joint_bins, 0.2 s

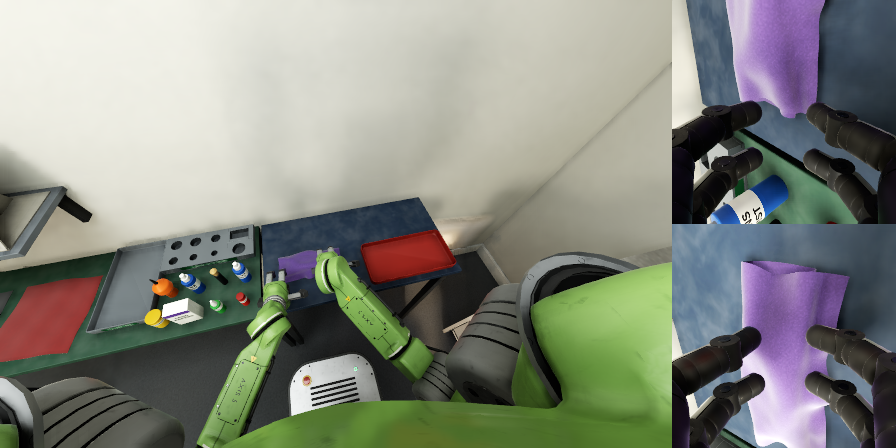R joints -33 -44 60 84 138 87 8, 444 -49 69, 53 1 -85, -85 -1 -53, 29, tips 18 -22 146, 18 23 147, -18 22 147, -18 -22 146. L joints -29 -50 36 108 -8 -66 55, 410 114 63, 71 1 -70, -70 -1 -71, 29, tips 18 22 147, 18 -23 146, -18 -23 147, -18 22 147. Torso joints 798. Base. Head -11 54. Camera 102 -14 785, 57 -12 -81, -20 -98 0

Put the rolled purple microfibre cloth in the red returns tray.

136 149 143 101 128 169 98 58 128 128 128 128 128 128 128 128 128 128 128 128 143 121 140 135 158 105 109 59 128 128 128 128 128 128 128 128 128 128 128 128 128 128 128 128 128 128
